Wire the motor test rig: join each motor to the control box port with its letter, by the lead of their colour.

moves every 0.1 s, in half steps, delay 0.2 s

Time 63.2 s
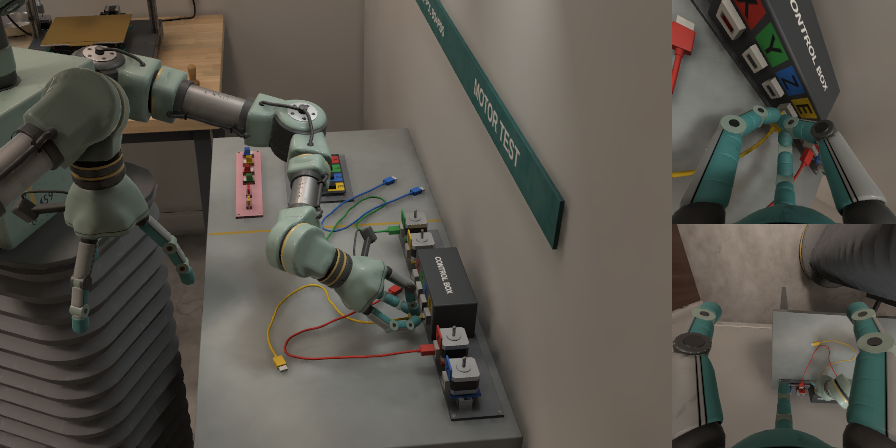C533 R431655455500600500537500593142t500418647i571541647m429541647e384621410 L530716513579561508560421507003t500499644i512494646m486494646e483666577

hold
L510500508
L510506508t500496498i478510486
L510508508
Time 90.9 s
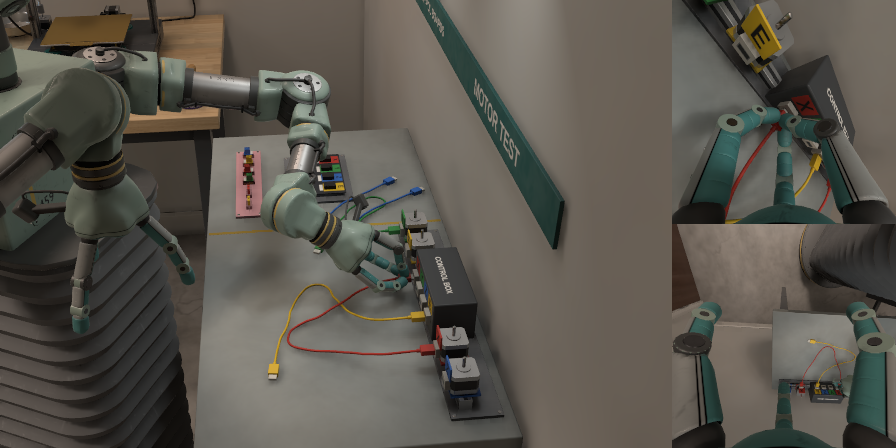C533 R431655455500600500537500593142t500418647i571541647m429541647e384621410 L527717540581559504559419503004t500502644i513494645m487494645e484664605

L508500505
L508506505
L508508505
hold
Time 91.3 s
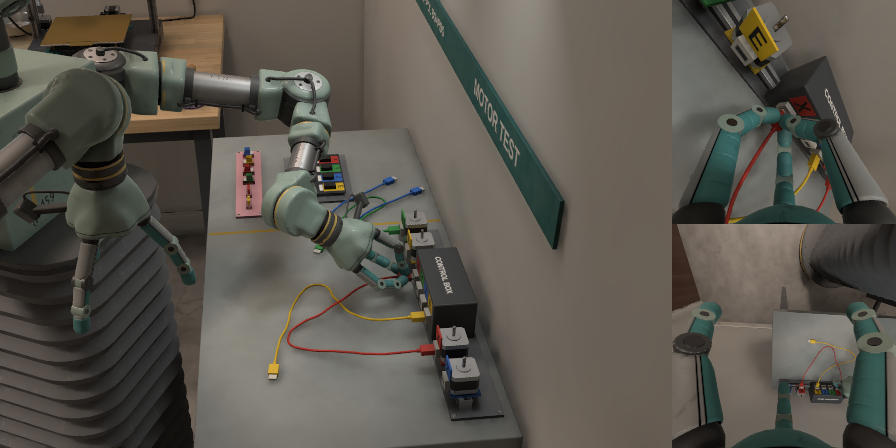C533 R431655455500600500537500593142t500418647i571541647m429541647e384621410 L527716540581559504559419503004t500502644i513494645m487494645e484663605

L509498506
L509492506i476507485
hold
hold
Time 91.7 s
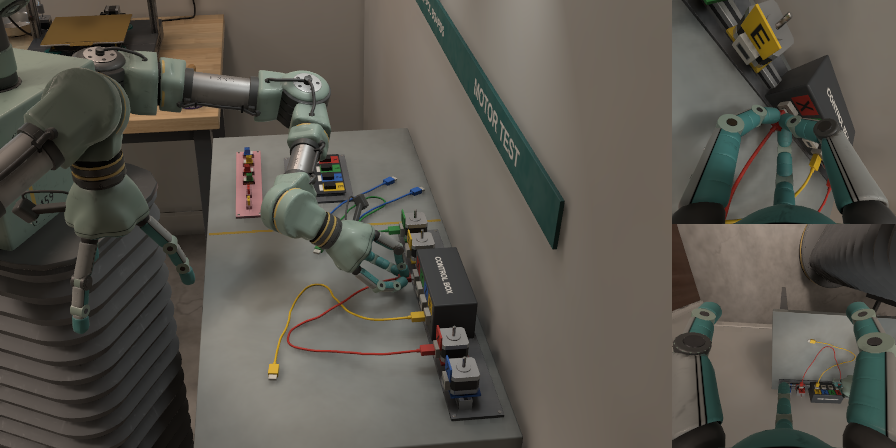C533 R431655455500600500537500593142t500418647i571541647m429541647e384621410 L527717540581559504559419503004t500502644i513494645m487494645e484664605

L509500506
L509506506
hold
hold
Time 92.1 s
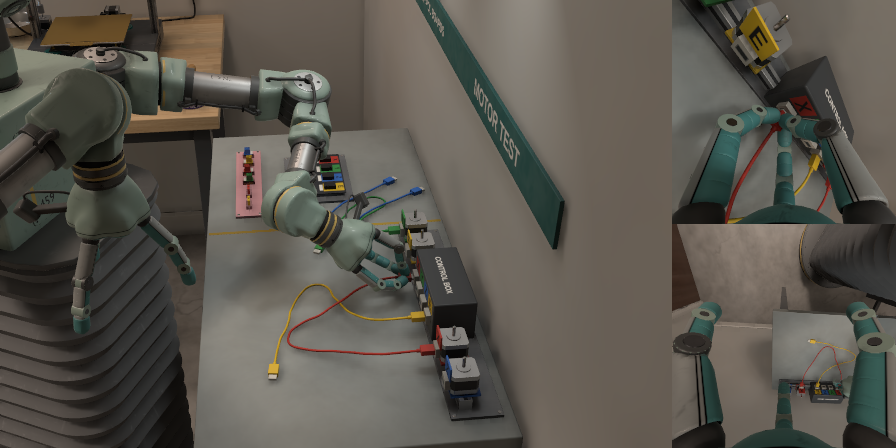C533 R432655455500600500537500593142t500418647i571541647m429541647e384621410 L527716540581559504559419502004t500502644i513494644m487494645e484664605

L510502505
L510498505
hold
hold
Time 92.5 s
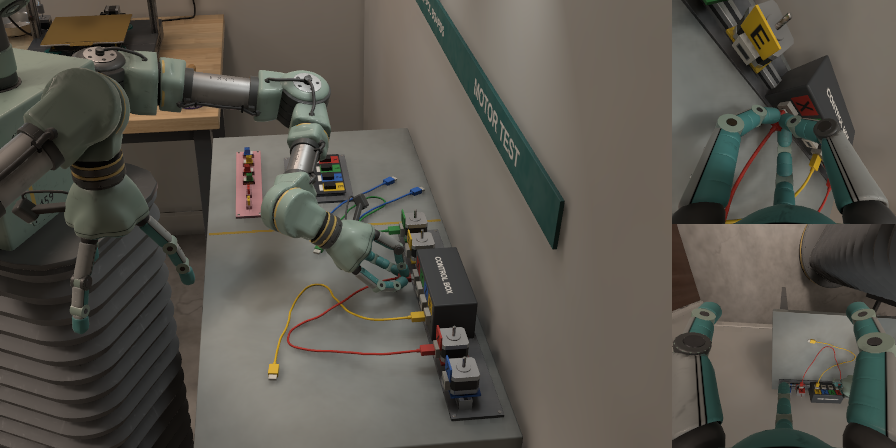C533 R431655455500600500537500593142t500418647i571541647m429541647e384621410 L527717540581559504559419503004t500502644i513494644m487494645e484664605

hold
L510494505m523508485
L510492505
hold
hold
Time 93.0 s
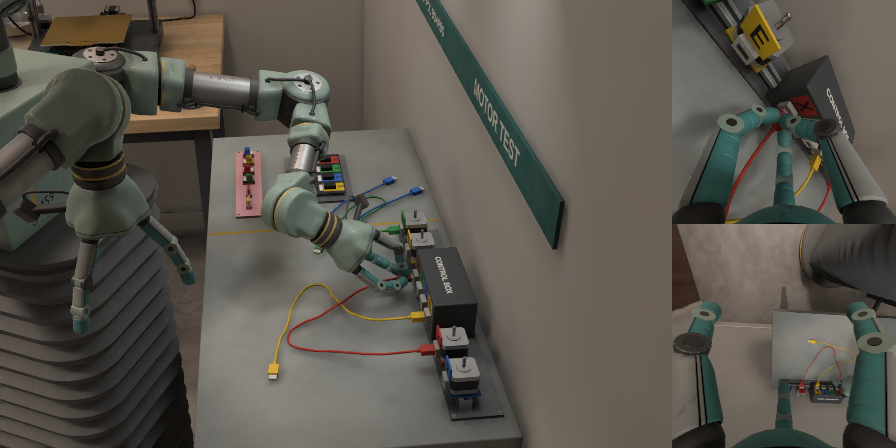C533 R431655455500600500537500593142t500418647i571541647m429541647e384621410 L527717540581559504559419503004t500502644i513494644m487494644e484664605

L509502506
L509506506
L509508506
hold
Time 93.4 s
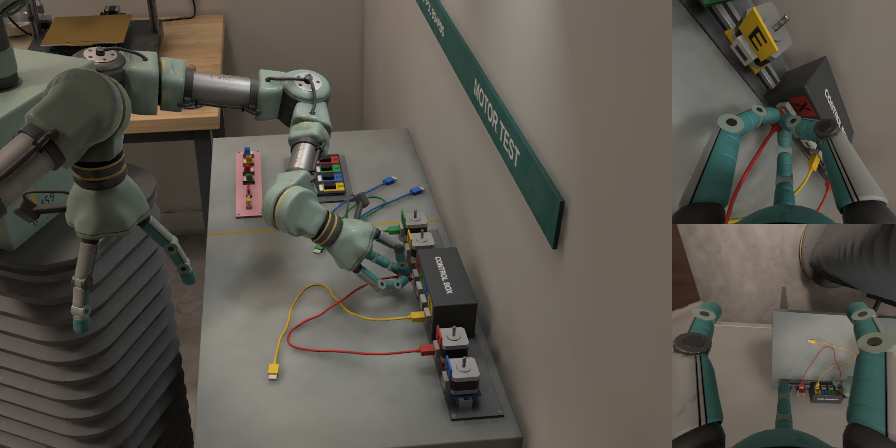C533 R431655455500600500537500593142t500418647i571541647m429541647e384621410 L528716540581559504559419503004t500502644i513494644m487494644e484664605

L510498505
L510492505
hold
hold
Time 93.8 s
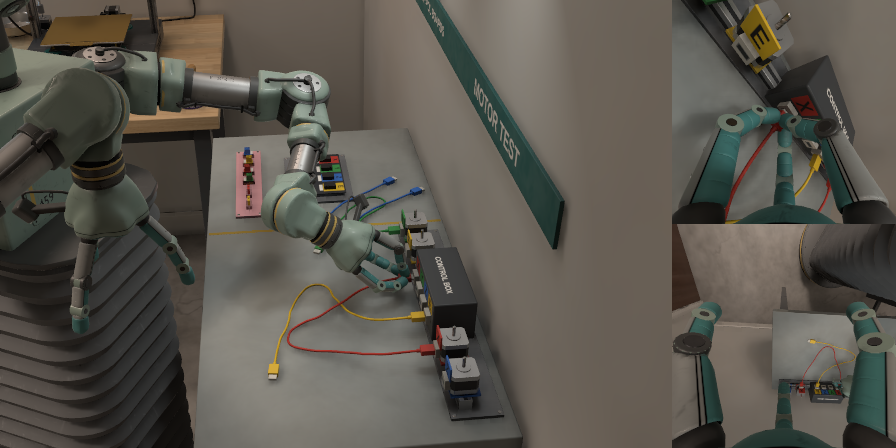C533 R431655455500600500537500593142t500418647i571541647m429541647e384621410 L527717540581559504559419503004t500502644i513494644m487494644e484664605

L510500505
L509506506
L509508506
hold
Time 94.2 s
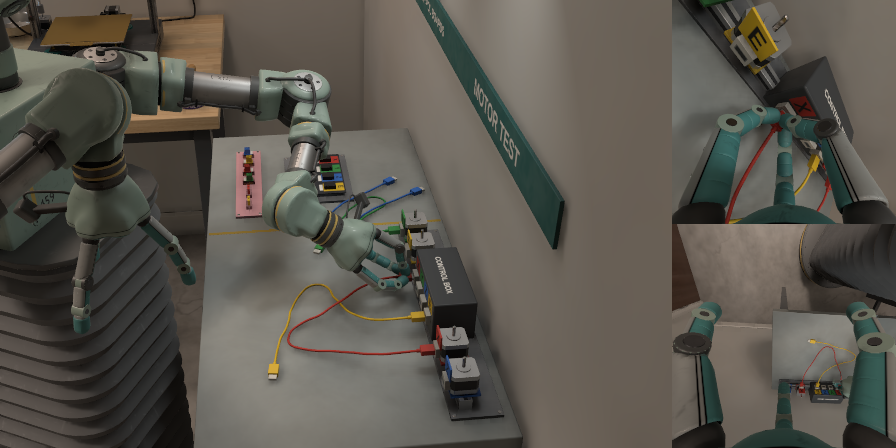C533 R432655455500600500537500593142t500418647i571541647m429541647e384621410 L528716540581559504559419503004t500502644i513494644m487494644e484664605

L508498505m524507486
L508492505
L508490505
hold
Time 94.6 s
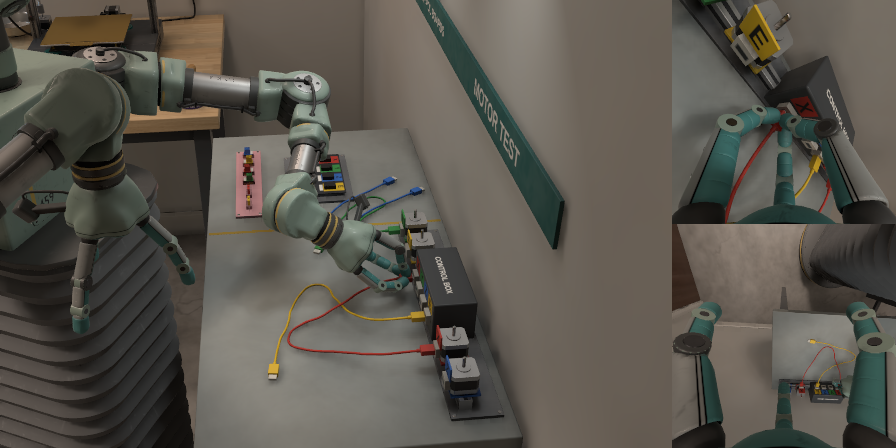C533 R431655455500600500537500593142t500418647i571541647m429541647e384621410 L528717540581559504559419503004t500502644i513494644m487494644e484664605

L506500506
L506506506
L506508506
hold
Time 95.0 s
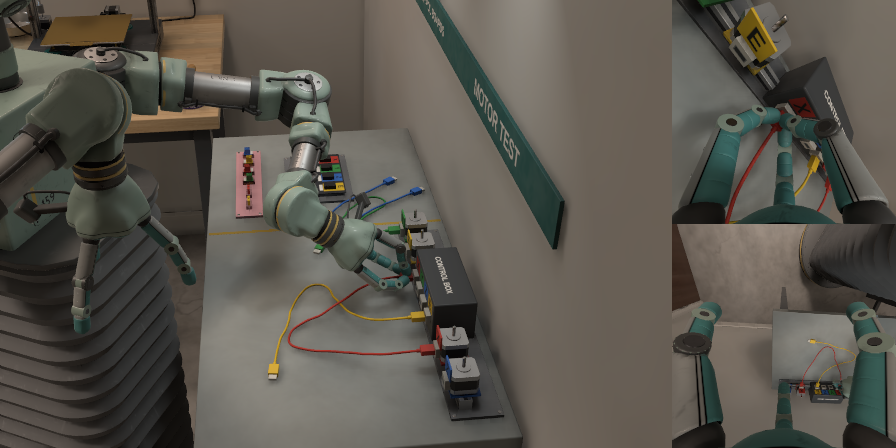C533 R432655455500600500537500593142t500418647i571541647m429541647e384621410 L528716540581559504559419503004t500502644i513494644m487494644e484664606

L508500505
L508496505
hold
hold
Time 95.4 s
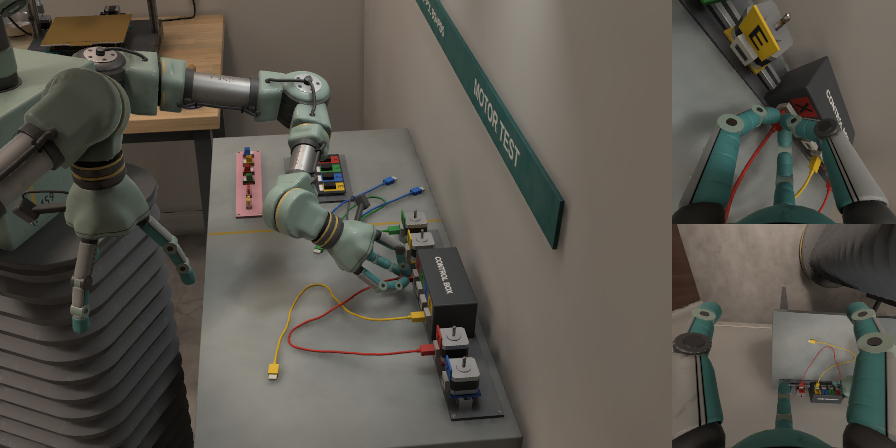C533 R431655455500600500537500593142t500418647i571541647m429541647e384621410 L528717540581559504559419503004t500502644i513494644m487494644e484664605

hold
L508498505
L509498504
hold
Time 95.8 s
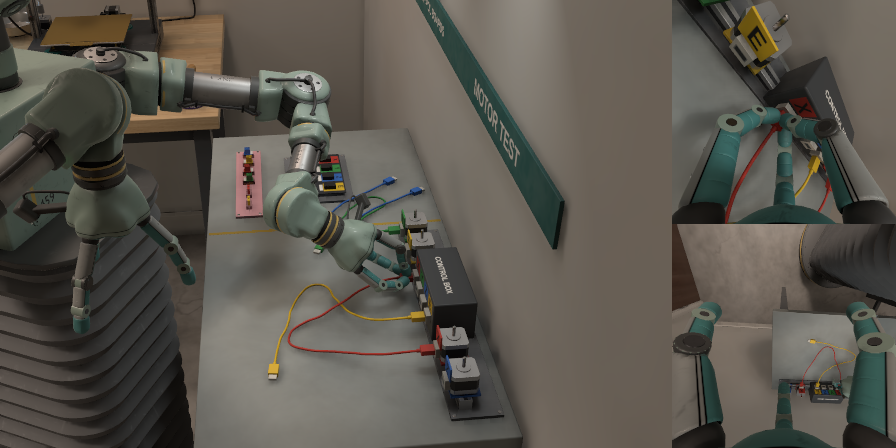C533 R431655455500600500537500593142t500418647i571541647m429541647e384621410 L528716540581559504559419503004t500502644i513494644m487494644e484664605

hold
L509500504
Li476508486
hold
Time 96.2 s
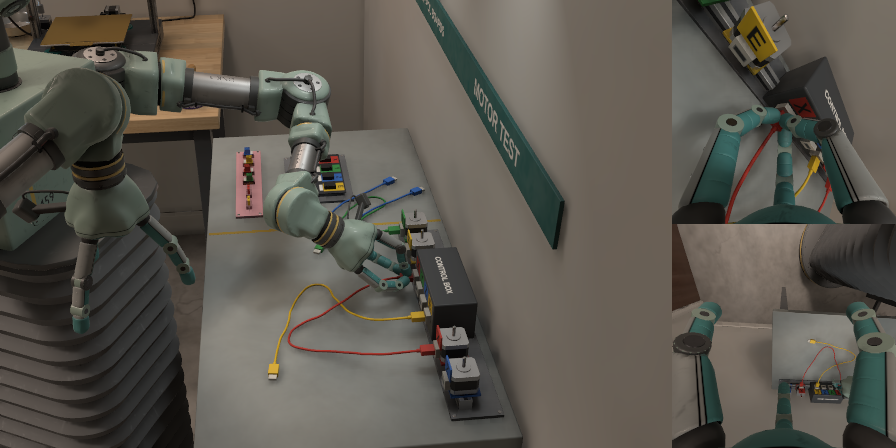C533 R431655455500600500537500593142t500418647i571541647m429541647e384621410 L528716540581559504559419503004t500502644i513494644m487494644e484664605

hold
L501498502t500499499i479507488m521506488
L496498500i481506490m519505490
L493498500t500500499i482505491m518505491
L493496500t500499500i483505491m517504492
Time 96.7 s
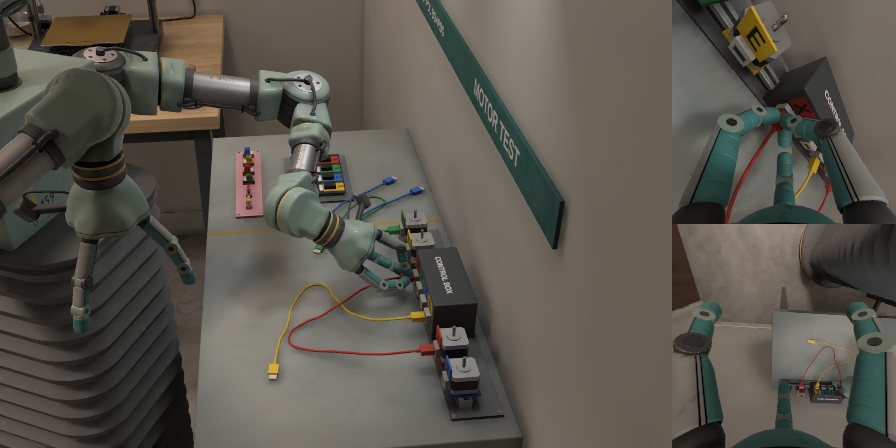C533 R431655455500600500537500593142t500418647i571541647m429541647e384621410 L528716540581559504559419503004t500502644i513494644m487494644e484664605

L493496500t500499500i483504492m516504492
Lt500499500i484504492
Lm516503492
Lm515503493
Li484503493
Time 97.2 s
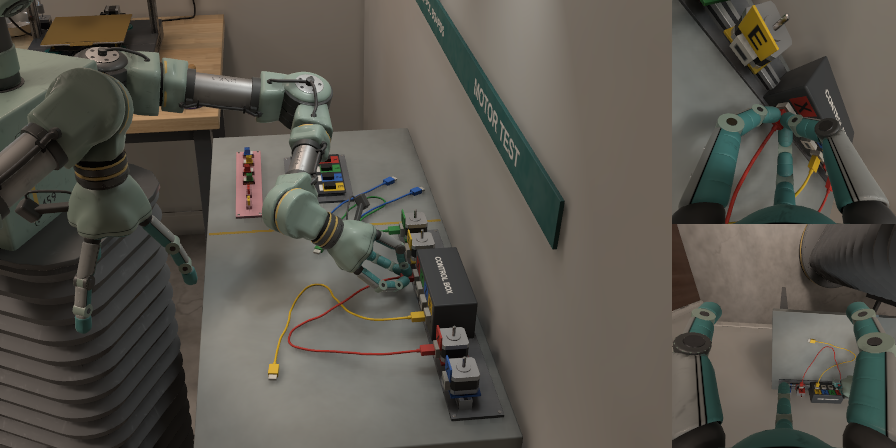C533 R432655455500600500537500593142t500418647i571541647m429541647e384621410 L528716540581559504558419503006t500504645i513495645m487494645e484664605

hold
Lt500499500i492502497m508502497
Lt500499500i500500499m500500499
Lt500502500i501499500m499499500
Lt500503500i502498500m498498500
Lt500504500i502498500m497498500
Lt500512501i505495500m494496501
Lt500513501i506494500m495496501
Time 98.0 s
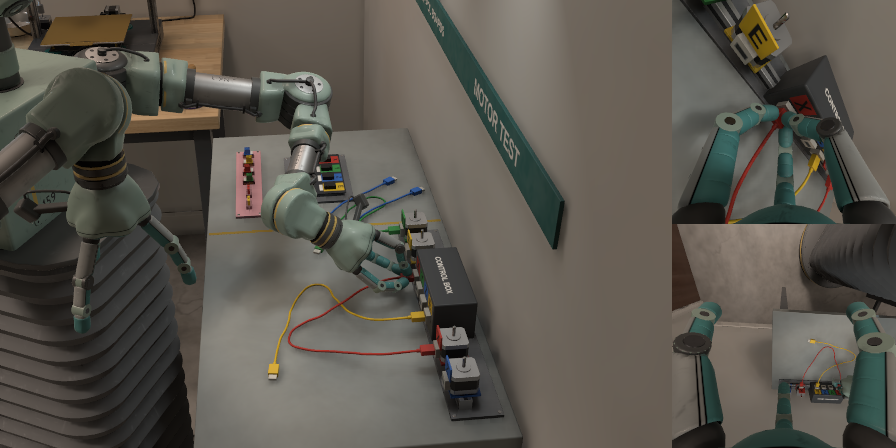C533 R432655455500600500537500593142t500418647i571541647m429541647e384621410 L527716539581559504558419503011t500506645i516494646m485493645e484664605

Li504496501m498497501
Lt500505501i500499501m501499501
Lt500502501i497501501
L494496501
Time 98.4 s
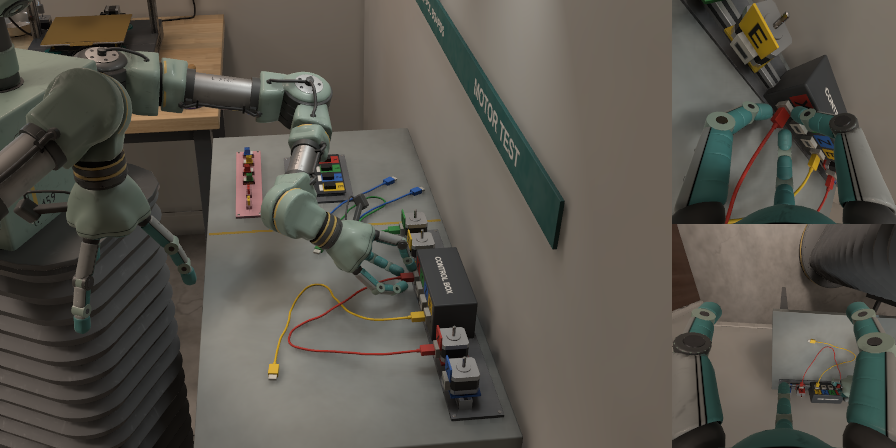C533 R432655455500600500537500593142t500418647i571541647m429541647e384621410 L527716539581559504558419503027t500518646i521489646m480490646e484664605

L485494502t500501500
L472484501
L461472498
L454452498
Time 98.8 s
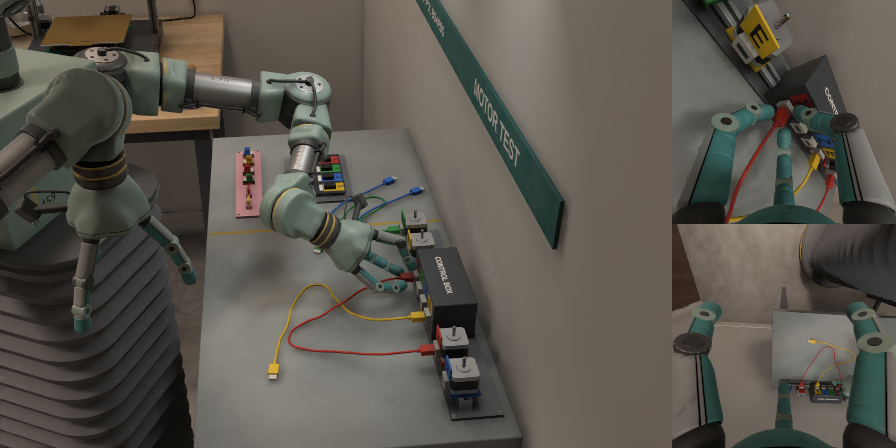C533 R432655455500600500537500593142t500418647i571541647m429541647e384621410 L527716539581558504558419503026t500521647i518490647m482490647e484664605

L448432497
L444414497
L439404496
L431402496
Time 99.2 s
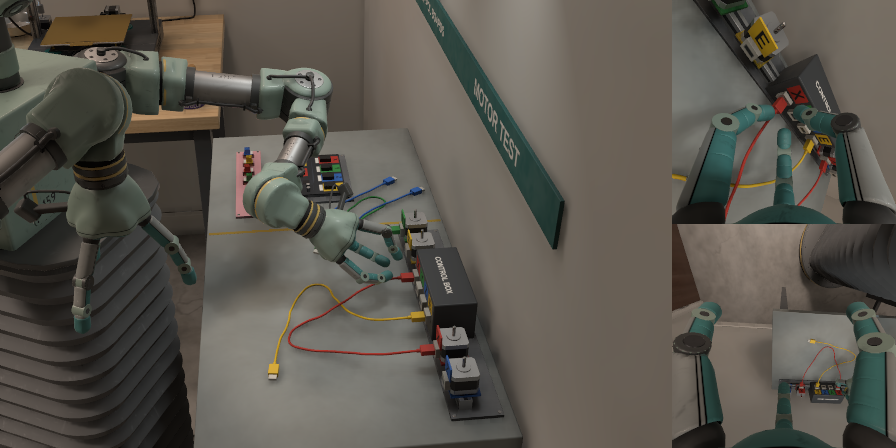C533 R432655455500600500537500593142t500418647i571541647m429541647e384621410 L520709539581559504558419503026t500521647i518490647m482490647e484662605

L424404495
L427416496e502390454
L439434496e498390454
L458456500e494414464
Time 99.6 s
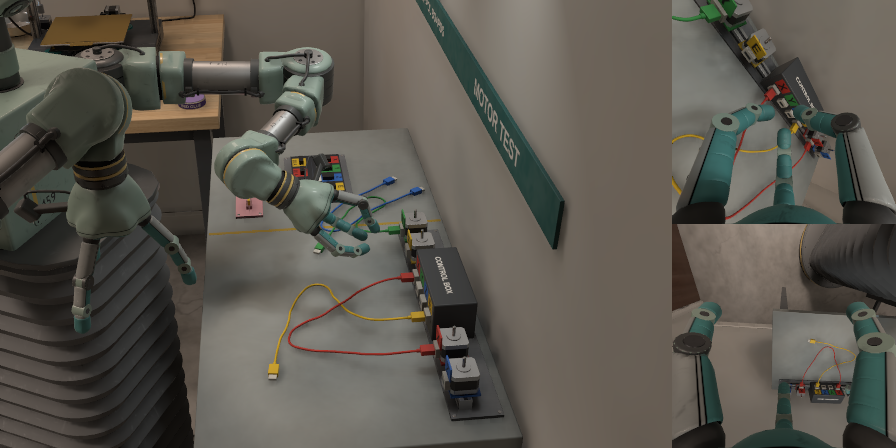C533 R432655455500600500537500593142t500418647i571541647m429541647e384621410 L509694538581558504558419503026t500521647i518490647m482490647e486650601

L475476501500498500500
hold
hold
L499498503
